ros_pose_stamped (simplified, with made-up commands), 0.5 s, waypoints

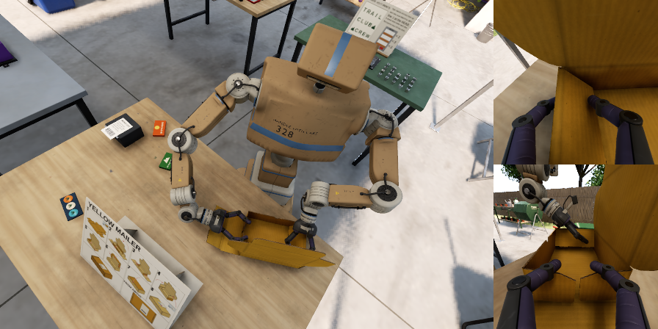R 451 -120 76, 1 99 -15, 100 -1 0, 45, tips 0 -31 146, 0 30 147. L 490 104 44, 76 0 -65, 1 -100 1, 39, tips 0 27 145, 0 -29 146. Base. Camera 721 -193 952, -54 2 -84, -20 97 15
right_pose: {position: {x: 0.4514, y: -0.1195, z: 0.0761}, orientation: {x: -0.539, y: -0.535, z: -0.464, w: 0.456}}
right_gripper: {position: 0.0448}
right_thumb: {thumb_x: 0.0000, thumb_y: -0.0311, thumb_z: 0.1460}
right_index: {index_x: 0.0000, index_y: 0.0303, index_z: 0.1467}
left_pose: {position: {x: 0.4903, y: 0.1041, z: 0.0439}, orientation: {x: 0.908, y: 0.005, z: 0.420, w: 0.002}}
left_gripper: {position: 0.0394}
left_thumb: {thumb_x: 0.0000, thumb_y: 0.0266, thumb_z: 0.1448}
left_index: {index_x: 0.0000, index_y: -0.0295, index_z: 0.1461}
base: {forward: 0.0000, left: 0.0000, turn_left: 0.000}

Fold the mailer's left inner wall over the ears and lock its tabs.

right_pose: {position: {x: 0.4495, y: -0.1191, z: 0.0687}, orientation: {x: -0.541, y: -0.533, z: -0.462, w: 0.458}}
right_gripper: {position: 0.0523}
right_thumb: {thumb_x: 0.0000, thumb_y: -0.0334, thumb_z: 0.1458}
right_index: {index_x: 0.0000, index_y: 0.0350, index_z: 0.1474}
left_pose: {position: {x: 0.4911, y: 0.1131, z: 0.0215}, orientation: {x: 0.933, y: 0.005, z: 0.360, w: 0.000}}
left_gripper: {position: 0.0070}
left_thumb: {thumb_x: 0.0000, thumb_y: 0.0108, thumb_z: 0.1416}
left_index: {index_x: 0.0000, index_y: 0.0005, index_z: 0.1376}
base: {forward: 0.0000, left: 0.0001, turn_left: 0.000}
